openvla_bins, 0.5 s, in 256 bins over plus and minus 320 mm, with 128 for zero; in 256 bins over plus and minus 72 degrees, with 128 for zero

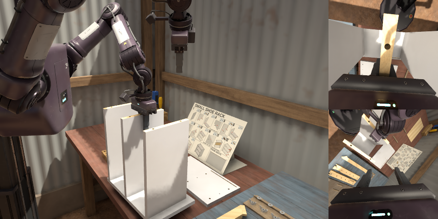R 52 -154 802, 4 74 67, 9 -67 74, 66. L -80 76 967, 0 95 31, -62 -24 75, 16. Base. Camera 711, 1 -95 -31

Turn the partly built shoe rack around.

128 128 128 128 128 128 151 128 141 132 128 131 129 0 128 128 128
